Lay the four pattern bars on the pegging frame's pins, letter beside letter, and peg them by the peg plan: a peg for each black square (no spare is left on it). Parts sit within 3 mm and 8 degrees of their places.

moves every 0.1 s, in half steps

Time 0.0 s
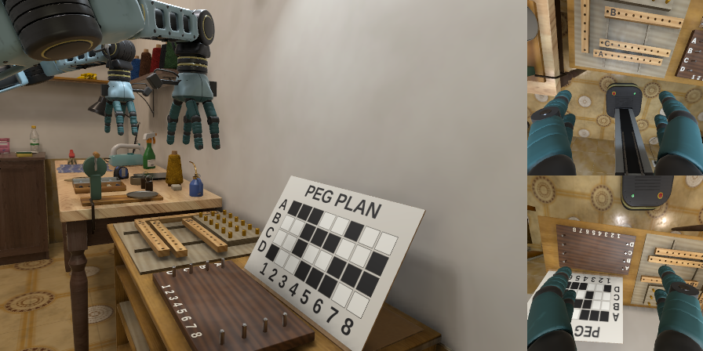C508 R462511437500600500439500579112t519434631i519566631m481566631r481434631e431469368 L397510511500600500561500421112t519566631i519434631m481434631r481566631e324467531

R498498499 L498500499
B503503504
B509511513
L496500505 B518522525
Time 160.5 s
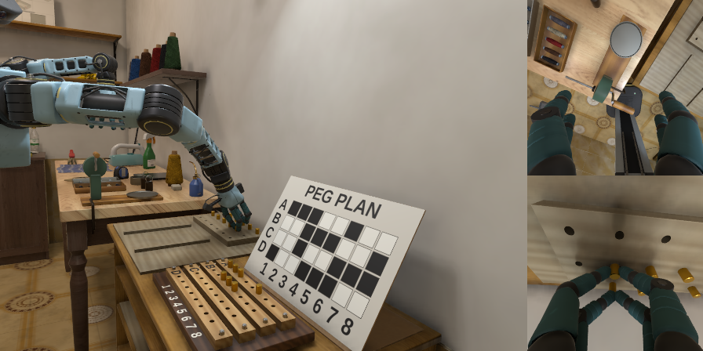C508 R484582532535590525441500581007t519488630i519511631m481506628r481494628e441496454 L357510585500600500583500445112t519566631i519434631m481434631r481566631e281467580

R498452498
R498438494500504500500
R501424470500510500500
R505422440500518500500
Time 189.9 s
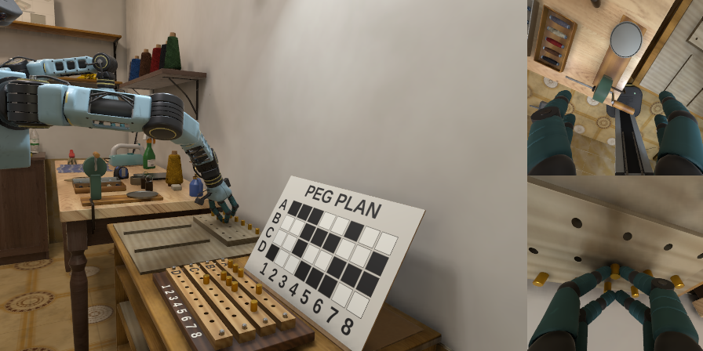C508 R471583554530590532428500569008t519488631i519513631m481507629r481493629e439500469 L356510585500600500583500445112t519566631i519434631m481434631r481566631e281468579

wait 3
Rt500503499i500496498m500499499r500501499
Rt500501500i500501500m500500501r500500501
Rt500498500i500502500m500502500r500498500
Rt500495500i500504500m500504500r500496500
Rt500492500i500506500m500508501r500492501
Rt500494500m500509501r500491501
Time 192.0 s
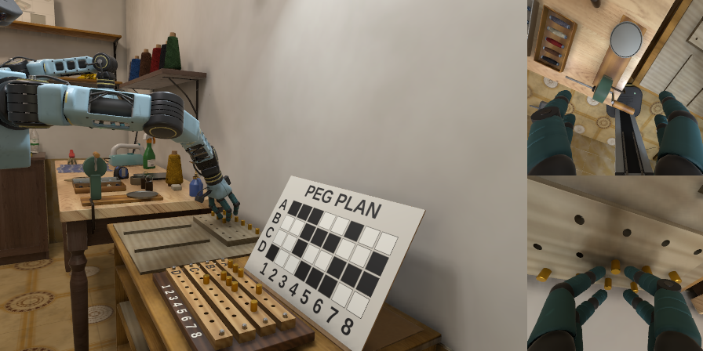C508 R471580554530590532428500569023t519480631i519520631m481519631r481481631e439499468 L357510585500600500583500445112t519566631i519434631m481434631r481566631e281468579

R498474500e500486504
R498480500
R498486500
hold
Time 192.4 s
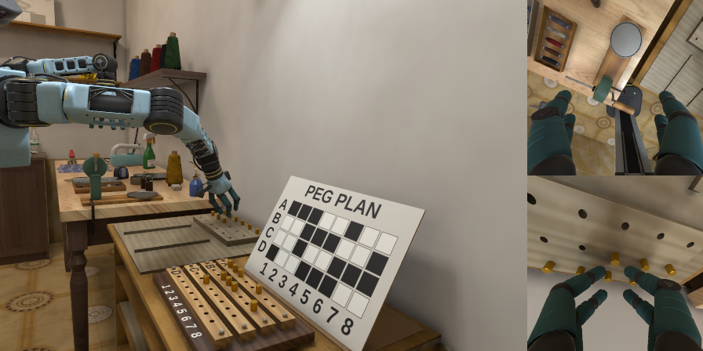C508 R471576555530590532428500569023t519480631i519520631m481519631r481481631e439497468 L356510585500600500583500445112t519566631i519434631m481434631r481566631e281467580

hold
hold
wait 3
R496508500
R496518498
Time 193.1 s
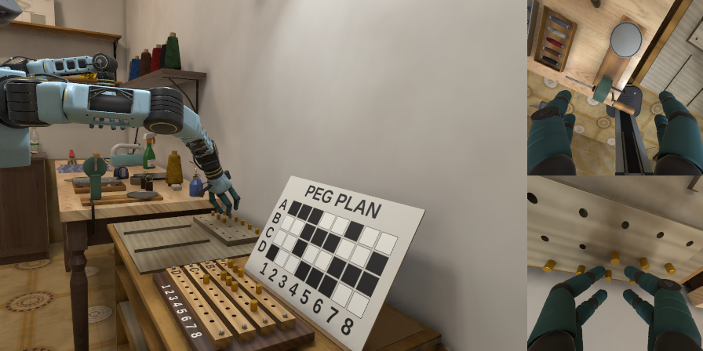C508 R471576555530590532428500569023t519480631i519520631m481519631r481481631e439497468 L356510585500600500583500445112t519566631i519434631m481434631r481566631e281467580

R496526498
R498526498
R498522498
R498516498
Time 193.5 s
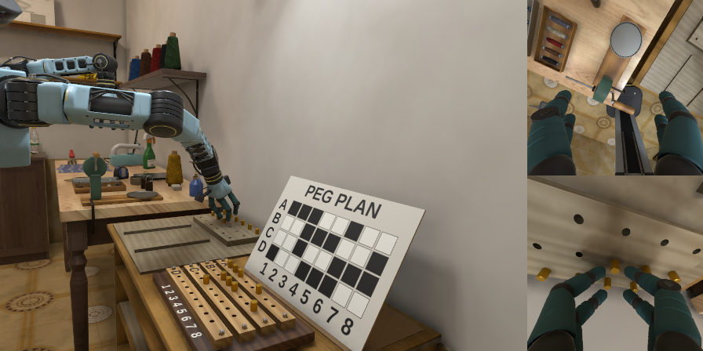C508 R471581555530590532428500569023t519480631i519520631m481519631r481481631e439499469 L357510585500600500583500445112t519566631i519434631m481434631r481566631e281467580

R498508498
R498504500
hold
Rt500505500i500495500m500495500r500505500
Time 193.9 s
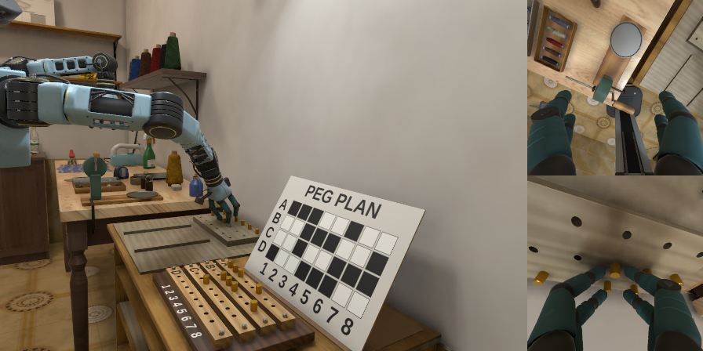C508 R471582555530590532428500569023t519480631i519520631m481519631r481481631e439499470 L356510585500600500583500445112t519566631i519434631m481434631r481566631e281467580

hold
Rt500505500i500495500
Rt500505500i500494500m500495500r500505500
Rt500505500i500495500m500495500r500505500
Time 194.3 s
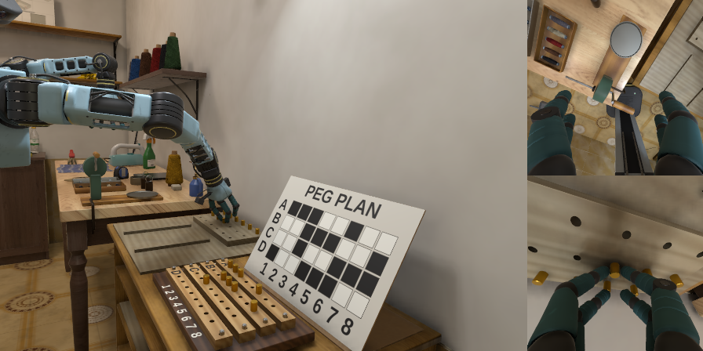C508 R471582555530590532428500569012t519486631i519514631m481514631r481486631e439499470 L356510585500600500583500445112t519566631i519434631m481434631r481566631e281467580

Rt500502500i500498500m500498500r500502500
R498498498t500504498i500493497m500494498r500506498
Rt500508496i500485493m500488494r500512494
Rt500512494i500481490m500484491r500516491
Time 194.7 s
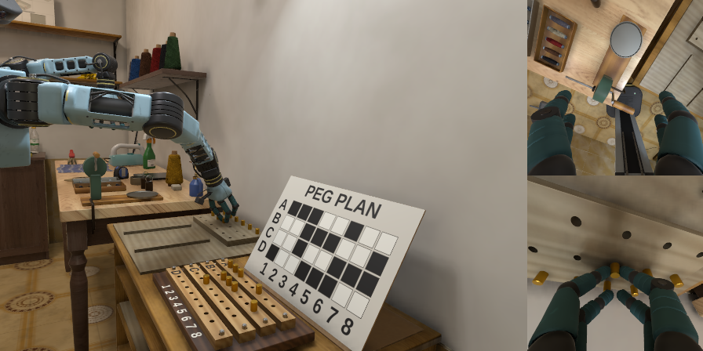C508 R471582555530590532428500569008t519488631i519512631m481508629r481492629e439499470 L356510585500600500583500445112t519566631i519434631m481434631r481566631e281467580

Rm500488493r500512493
Rt500512495i500481491m500488494r500512494
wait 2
R498486498
R498474498
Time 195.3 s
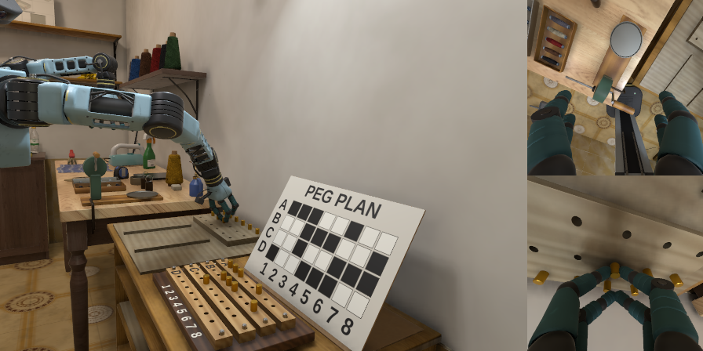C508 R471581555530590532428500569007t519488630i519512631m481506628r481494628e439499470 L357510585500600500583500445112t519566631i519434631m481434631r481566631e281467580

R498454498
R498440494500504500500
R499426474500510500500
R501422446500518500500
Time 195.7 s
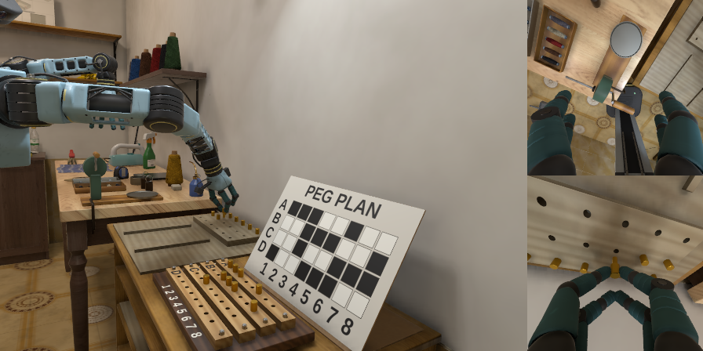C508 R471572552531590531430500571007t519488630i519512631m481506628r481494628e440496466 L356510585500600500583500445112t519566631i519434631m481434631r481566631e281467580

R506436410500526500500
R508458384500530500500e506478400
R511480368500532500500
R511492362498532500500
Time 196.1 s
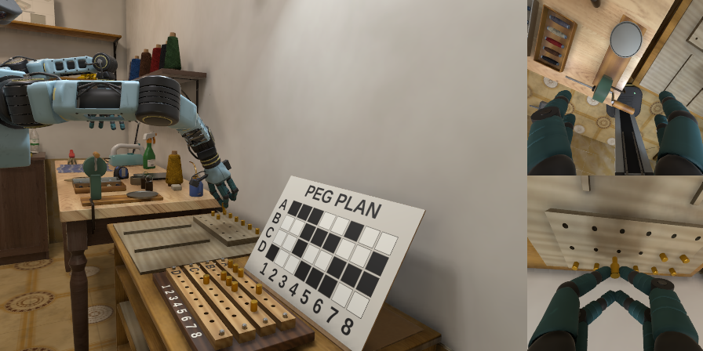C508 R473565534536589526443500582007t519488630i519512631m481506628r481494628e441492450 L356510585500600500583500445112t519566631i519434631m481434631r481566631e281467580

R511498360498532502500
R511500358498532502500
R511500358498532500500
R509500358498532500500
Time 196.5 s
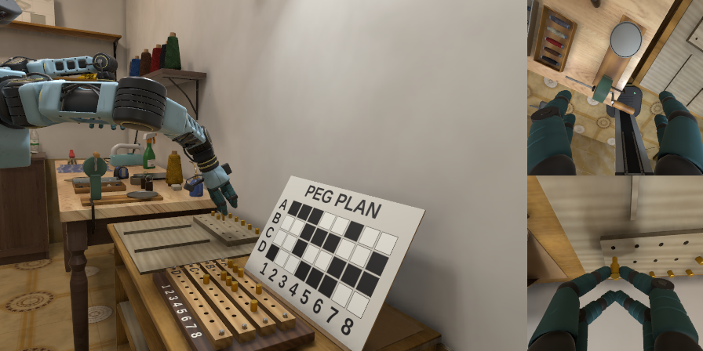C508 R476565511540590519458500591007t519488630i519512631m481506628r481494628e438494430 L357510585500600500583500445112t519566631i519434631m481434631r481566631e281467580

R509500360498532500500
R511500358498532500500
R511500358498532500500
R511498358498532500500
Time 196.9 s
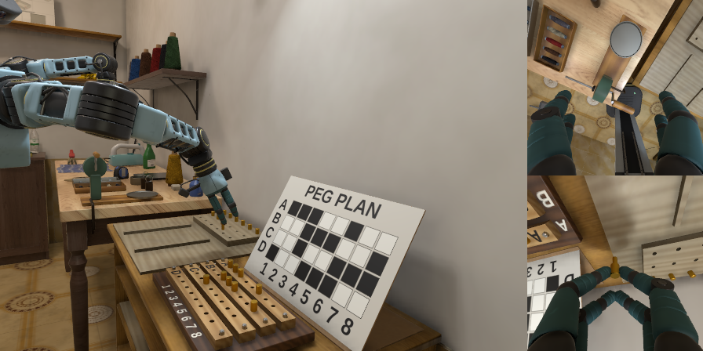C508 R478565487543590511475500597007t519488630i519512631m481506628r481494628e429498413 L357510585500600500583500445112t519566631i519434631m481434631r481566631e281467580

R511498358500532500500e426528418
R511500358500532500500e422528424
R511500360500532500500e425524436
R509500358498532500500e427518445
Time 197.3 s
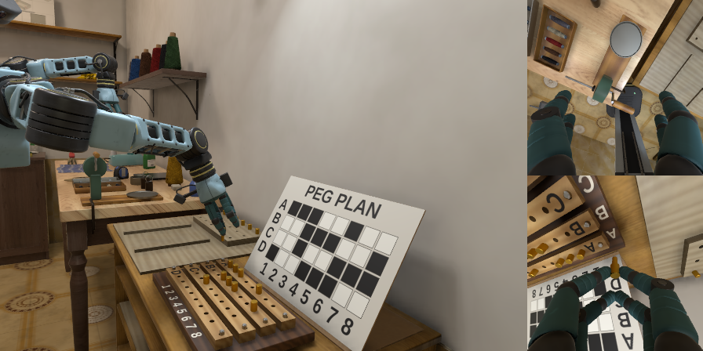C508 R480565464544590504492499600007t519488630i519512631m481506628r481494628e416503400 L357510585500600500583500445112t519566631i519434631m481434631r481566631e281467580

R511498358498532500500e427516451
R511498360498532500500
R511500360498532500500
R511500360498532500500
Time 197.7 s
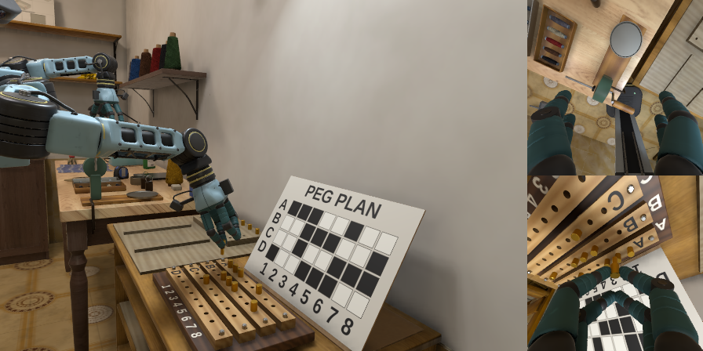C508 R483565441543590496511499599007t519488630i519512631m481506628r481494628e404505392 L357510585500600500583500445112t519566631i519434631m481434631r481566631e281467580

R511500360498532500500
R511500362498532500500e450506479
R509506370498530500500
R508514384500528500500
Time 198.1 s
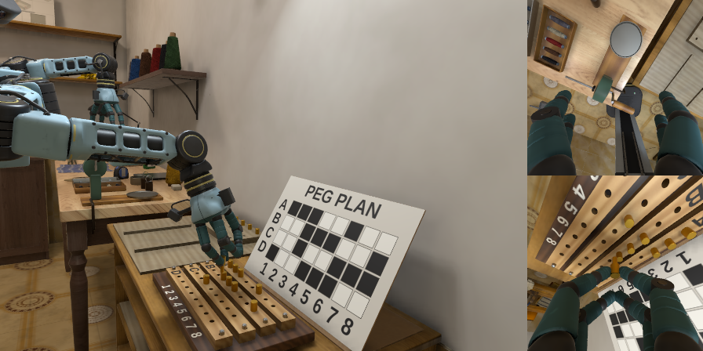C508 R485566418542590488528500596007t519488630i519512631m481506628r481494628e396505388 L357510585500600500583500445112t519566631i519434631m481434631r481566631e281467580

R504524418500520498500
R501530450500514498500
R500526478
R498520492
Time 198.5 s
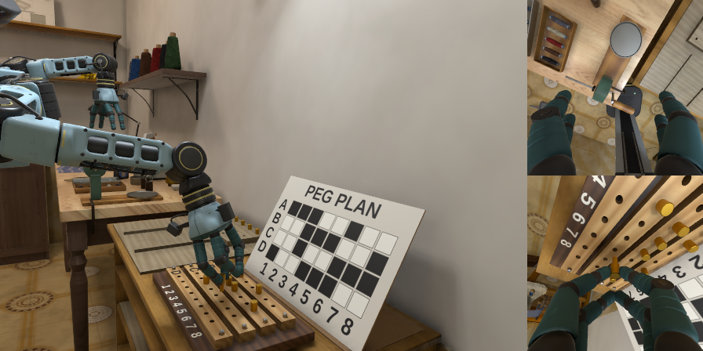C508 R486571409541590485535499594007t519488630i519512631m481506628r481494628e394506388 L357510585500600500583500445112t519566631i519434631m481434631r481566631e281467580

R498512498
R498506500
hold
R498500500
hold
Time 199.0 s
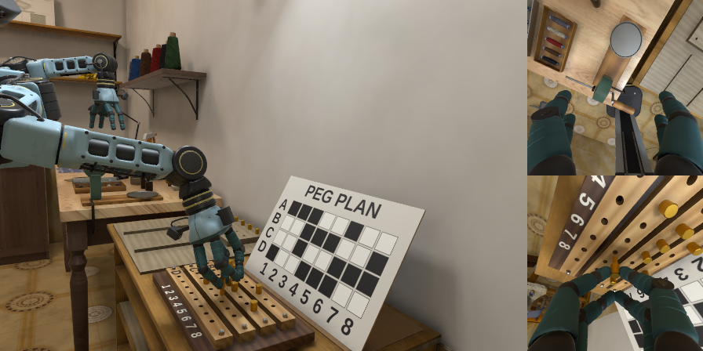C508 R486572409541590485535500594007t519488630i519512631m481506628r481494628e394506388 L357510585500600500583500445112t519566631i519434631m481434631r481566631e281467580

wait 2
R496500500
R496504498
R498508498
R498510498
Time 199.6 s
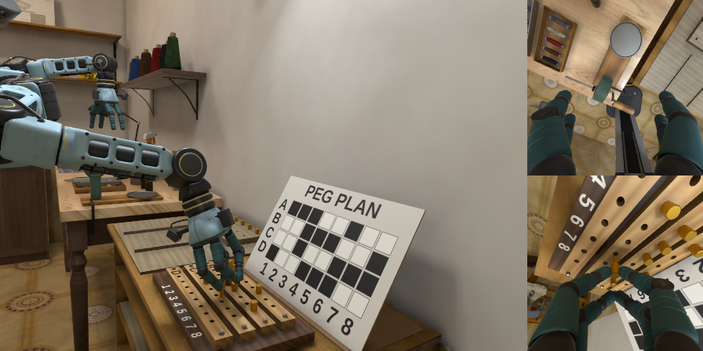C508 R486573409541590485535500594007t519488630i519512631m481506628r481494628e394506388 L357510585500600500583500445112t519566631i519434631m481434631r481566631e281467580

R498510500
R498510500
R498510500
R498510500
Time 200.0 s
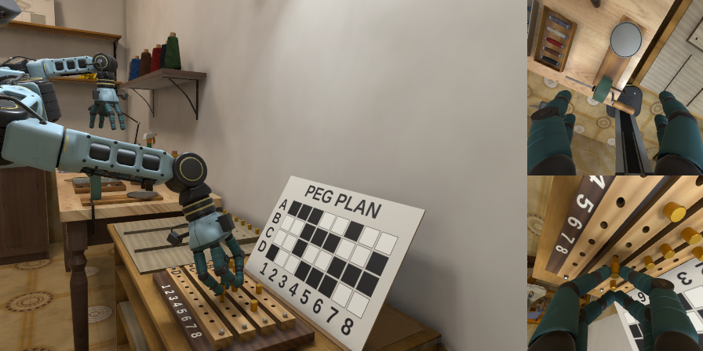C508 R486575409541590485535500594007t519488630i519512631m481506628r481494628e395507388 L357510585500600500583500445112t519566631i519434631m481434631r481566631e281467580

R496510500
R496510500
R498510500
R498510500e504510504
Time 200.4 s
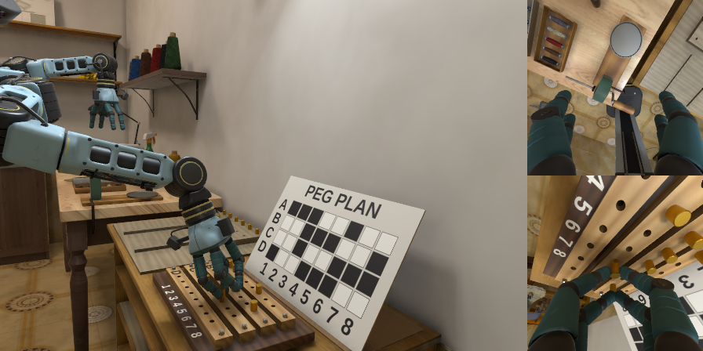C508 R486577409541590485535500594007t519488630i519512631m481506628r481494628e395507388 L357510585500600500583500445112t519566631i519434631m481434631r481566631e281467580

R498510500
R498510498
R498508498t500506498i500490496m500494497r500506497
Rt500499500i500499500m500501500r500501500
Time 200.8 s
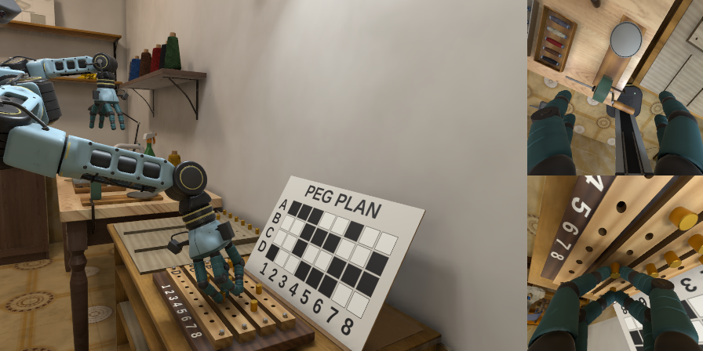C508 R486579409541590485535500594008t519488630i519512631m481506628r481494628e395508389 L357510585500600500583500445112t519566631i519434631m481434631r481566631e281467580

R496502500t500498500i500502500m500502500r500498500
Rt500496500i500504500m500504500r500496500
Rt500494500i500506500m500507501r500492501
Rt500494500i500506500m500509502r500491502
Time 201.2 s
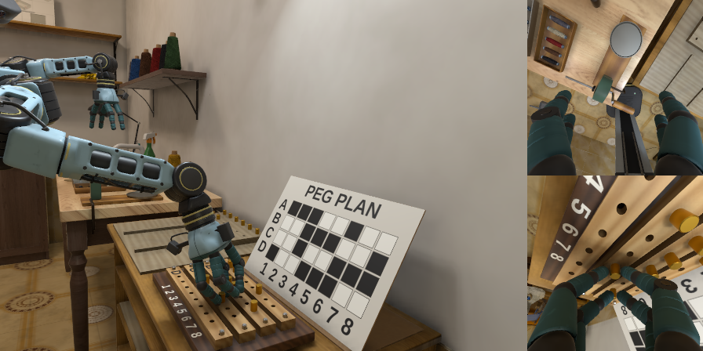C508 R485579409541590485535500594017t519483631i519516631m481511629r481489629e395508388 L357510585500600500583500445112t519566631i519434631m481434631r481566631e281467580

Rt500497500i500505500m500508502r500491502
Ri500504500m500506502
Ri500502500m500504501r500496501
Ri500501500
Ri500499500
hold
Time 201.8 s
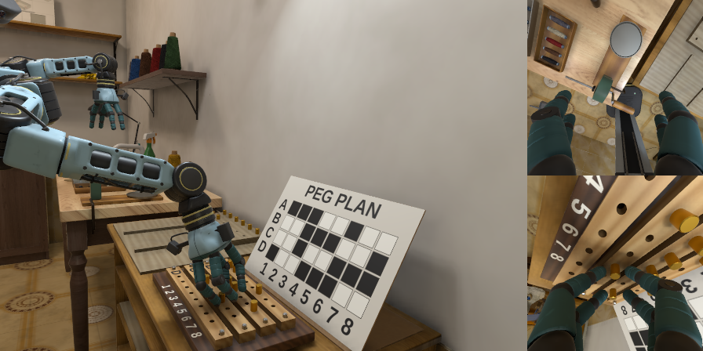C508 R485579409541590485535500594022t519481631i519520631m481519631r481481631e395508388 L357510585500600500583500445112t519566631i519434631m481434631r481566631e281467580

Rr500499500
hold
R498494500
R498478500
R498460504500498500500
R495446532500490500500
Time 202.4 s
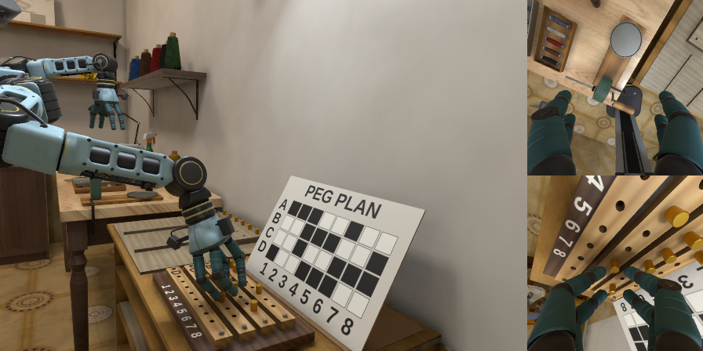C508 R486576410541590485535499594022t519481631i519520631m481519631r481481631e395508388 L357510585500600500583500445112t519566631i519434631m481434631r481566631e281467580

R489442566500482500500
R484454600500474500500e516490504
R480472620500470500500e526498509
R481488632500470500500e538502515
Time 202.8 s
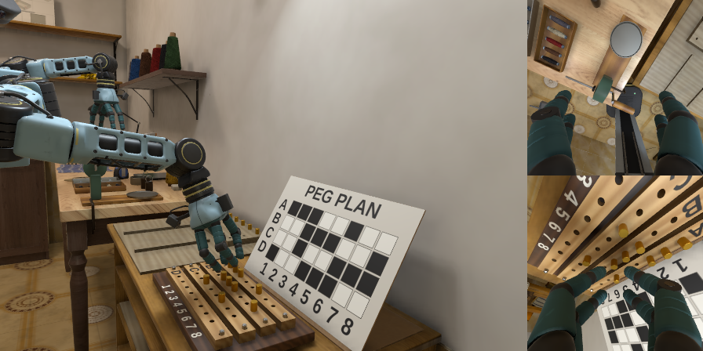C508 R483569426543590491521500598022t519481631i519520631m481519631r481481631e396506388 L356510585500600500583500445112t519566631i519434631m481434631r481566631e281467580

R481494634500470500500
R481496636500470500500
R479498636500468500500
R479498636502468500500
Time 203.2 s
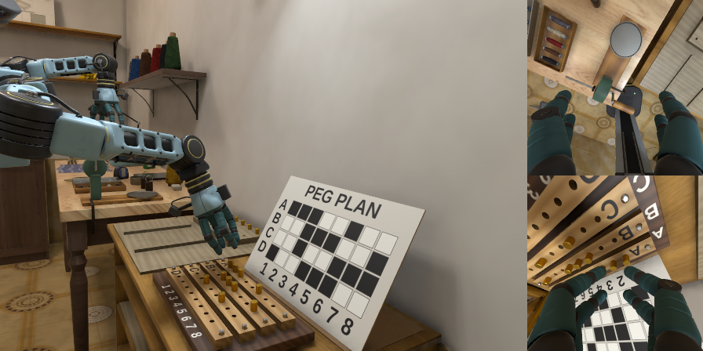C508 R481569449544590498504501600022t519481631i519520631m481519631r481481631e405505392 L357510585500600500583500445112t519566631i519434631m481434631r481566631e281467580

R479498636502468500500e569494545
R479498634502468500500
R479498636500468500500
R479498634500468500500
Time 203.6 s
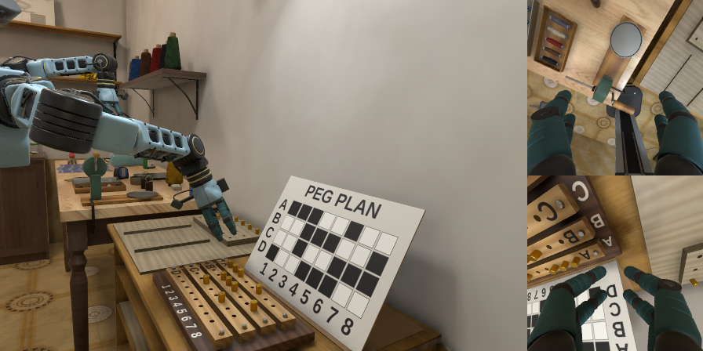C508 R477569472544590506486501599022t519481631i519520631m481519631r481481631e417503401 L357510585500600500583500445112t519566631i519434631m481434631r481566631e281467580

R479498636502468500500
R479498636502468500500
R479498634502468502500
R479496634502468502500
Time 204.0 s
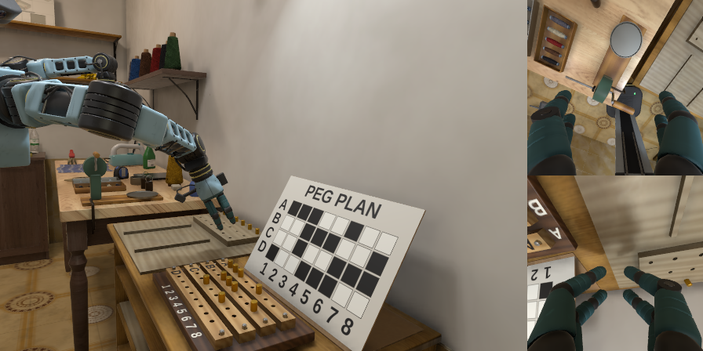C508 R474569495542590513468501595022t519481631i519520631m481519631r481481631e430498414 L357510585500600500583500445112t519566631i519434631m481434631r481566631e281467580

R479496634502470500500
R479496636502470500500
R479498636502468500500
R481498636502468500500
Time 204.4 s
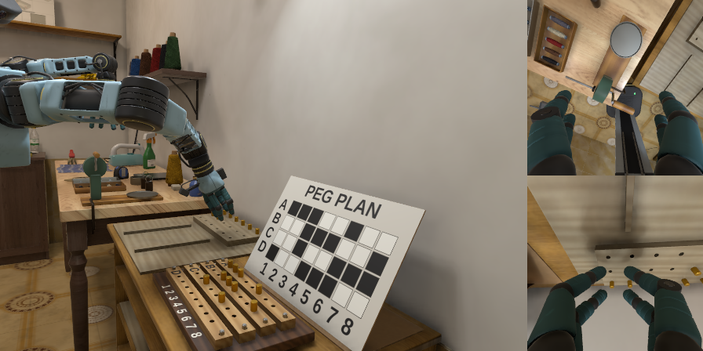C508 R471569517538590520452500588022t519481631i519520631m481519631r481481631e438494432 L357510585500600500583500445112t519566631i519434631m481434631r481566631e281467580

R481496636502468500500
R479496636502468500500
R479496636502468500500
R479498636502468498500
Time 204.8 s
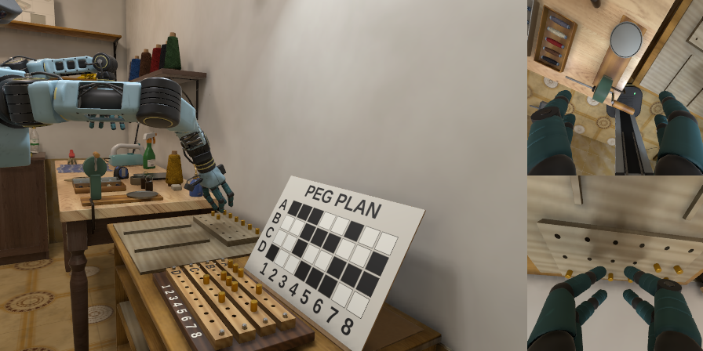C508 R468569538534590526439500579022t519481631i519520631m481519631r481481631e441493452 L357510585500600500583500445112t519566631i519434631m481434631r481566631e281467580

R481500634502470498500
R483506626502472498500
R484516610502474500500
R490524580502480500500
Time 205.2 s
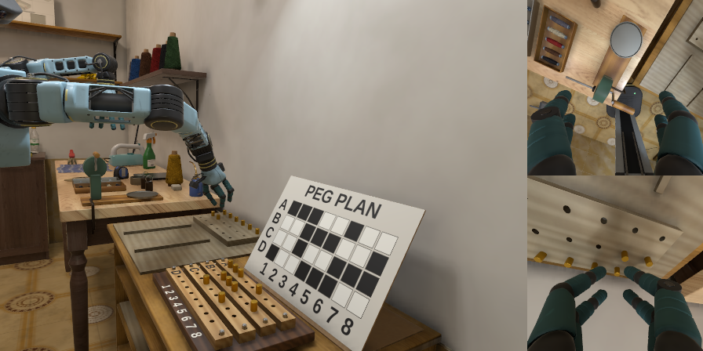C508 R465571561529590532425500567022t519481631i519520631m481519631r481481631e439495470 L356510585500600500583500445112t519566631i519434631m481434631r481566631e281467580

R493528546502486500500
R496526520502492498500e489510526
R500520506 Le504504500
R500514500
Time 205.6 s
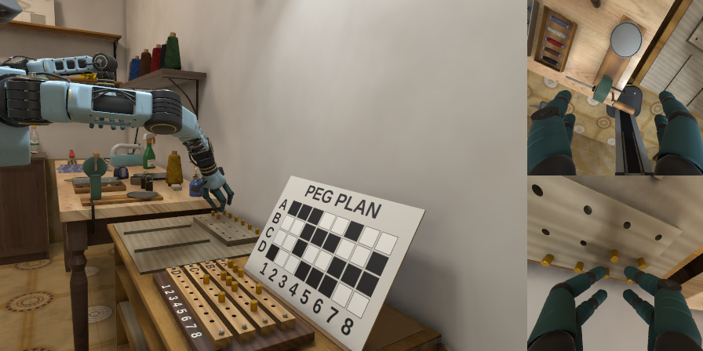C508 R465575566528590534422500563022t519481631i519520631m481519631r481481631e437497476 L356510585500600500583500445112t519566631i519434631m481434631r481566631e281466580

hold
hold
hold
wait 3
R498510498
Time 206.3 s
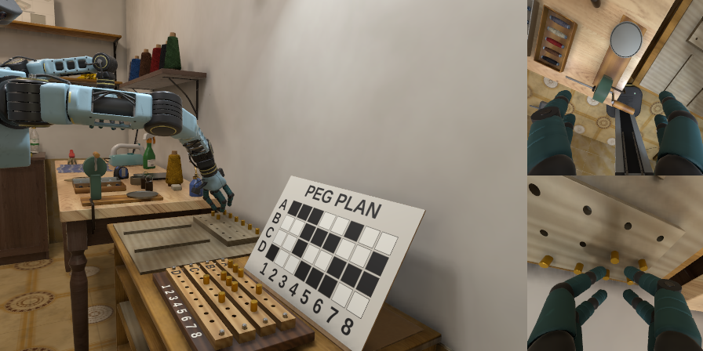C508 R465576566528590534422500563022t519481631i519520631m481519631r481481631e437498476 L356510585500600500583500445112t519566631i519434631m481434631r481566631e281467580

R498520496
R498528496
R498528496
R498524498
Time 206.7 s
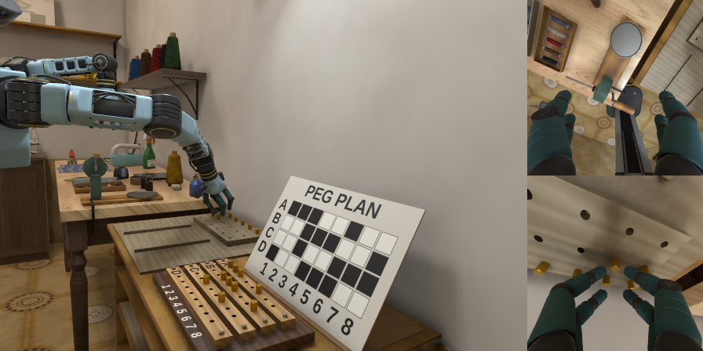C508 R465580565528590534422500563022t519481631i519520631m481519631r481481631e436500477 L356510585500600500583500445112t519566631i519434631m481434631r481566631e281467580

R498516498
R498510498
R498504498
hold
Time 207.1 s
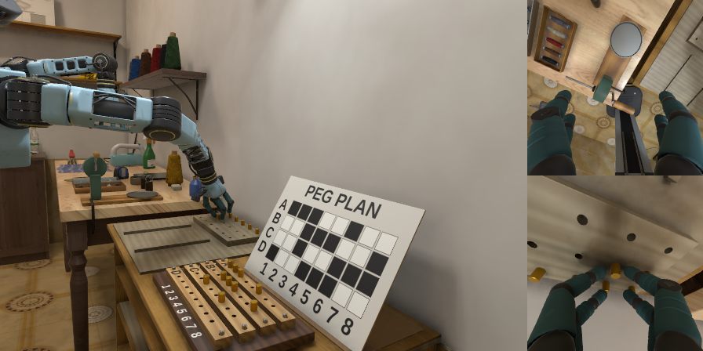C508 R465582565528590534422500563022t519481631i519520631m481519631r481481631e436501478 L356510585500600500583500445112t519566631i519434631m481434631r481566631e281467580

Rt500504500i500496500m500496500r500504500
hold
Ri500496500m500496500r500504500
Rt500504500i500496500m500496500r500504500
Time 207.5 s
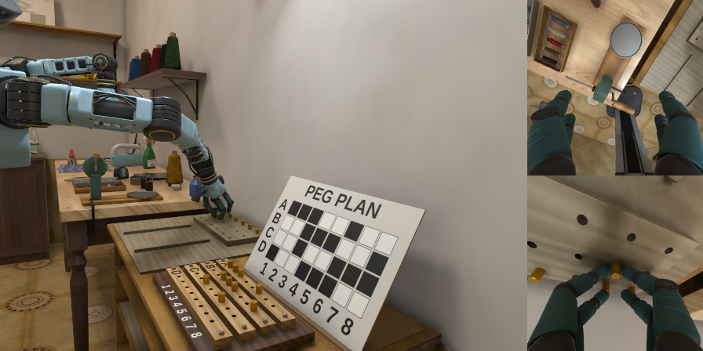C508 R465583565528590534422500563015t519484630i519516631m481516631r481484631e436501478 L356510585500600500583500445112t519566631i519434631m481434631r481566631e281467580

Ri500496500m500496500r500504500
Rt500504500i500496500m500496500r500504500
Rt500504500i500498500m500496500r500504500
Rt500503499i500494498m500495498r500505498
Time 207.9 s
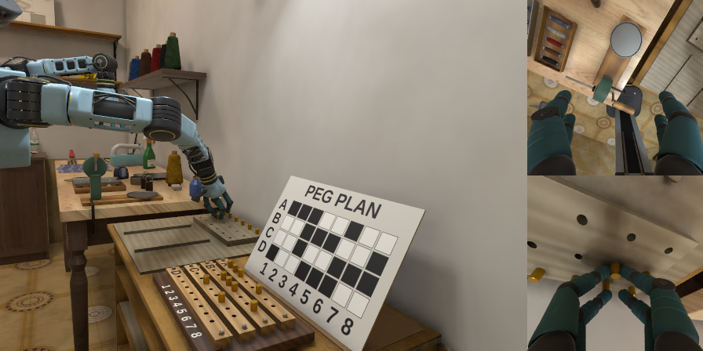C508 R465582565528590534422500563010t519487631i519514631m481511631r481488631e436501478 L356510585500600500583500445112t519566631i519434631m481434631r481566631e281467580

Rt500507497i500486494m500489495r500511495
Rt500511494i500480490m500484491r500516491
Ri500481491m500487493r500513493
Rt500512495i500481491m500487494r500512494
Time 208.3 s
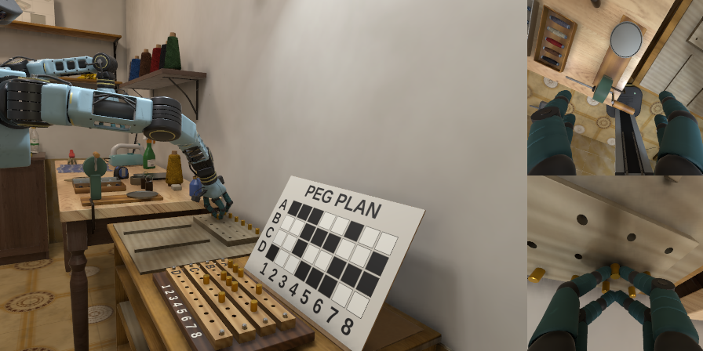C508 R465583565528590534422500563007t519489630i519512630m481505628r481494628e436501478 L356510585500600500583500445112t519566631i519434631m481434631r481566631e281467580

hold
hold
R498486498m500488494e500492504
R498472498e502484500
